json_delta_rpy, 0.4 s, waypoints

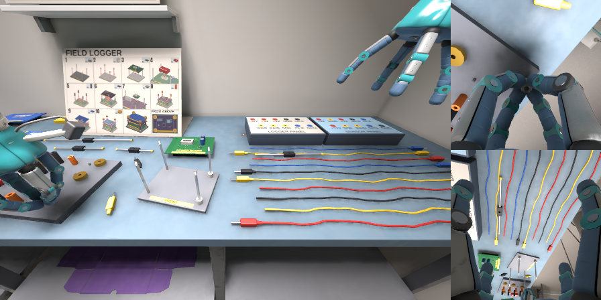R 467 -302 206, -4 18 -98, -83 54 13, 126, tips 0 -73 123, 72 0 123, 0 72 123, -72 0 123. L 330 312 55, 0 0 -100, -23 -97 0, 7, tips 0 11 122, 10 0 122, 0 -9 122, -10 0 122. Base. Head 0 34. Camera 165 0 268, 82 0 -57, 0 -100 0

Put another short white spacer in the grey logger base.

{"right": {"position": {"x": -0.1, "y": 0.0, "z": -0.2}, "rotation": {"roll": 0.0, "pitch": -0.2, "yaw": 0.4}, "index": {"index_x": -0.1, "index_y": 0.0, "index_z": 0.0}, "ring": {"ring_x": 0.1, "ring_y": 0.0, "ring_z": 0.0}}, "left": {"position": {"x": 17.5, "y": -22.3, "z": 73.0}, "grip": 0.00, "thumb": {"thumb_x": 0.0, "thumb_y": -8.0, "thumb_z": -4.5}, "index": {"index_x": -11.9, "index_y": 0.0, "index_z": -7.0}, "middle": {"middle_x": 0.0, "middle_y": 11.1, "middle_z": -5.9}, "ring": {"ring_x": 12.0, "ring_y": 0.0, "ring_z": -7.0}}}
